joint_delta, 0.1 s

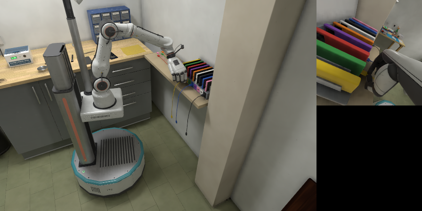R joints -12 11 106 -64 71 95, 634 -18 918, 18 3 -98, 22 -98 1, 0, tips 23 55 155, 26 74 157, 9 62 97, -14 58 87, -30 57 78. Torso joints 394. Base. Camera 232 -1282 1728, 14 78 -61, 98 -18 -1

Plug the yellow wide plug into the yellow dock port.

R499514481500505495501t502504498i500495498m500501498r500501498l500501499 B500500500
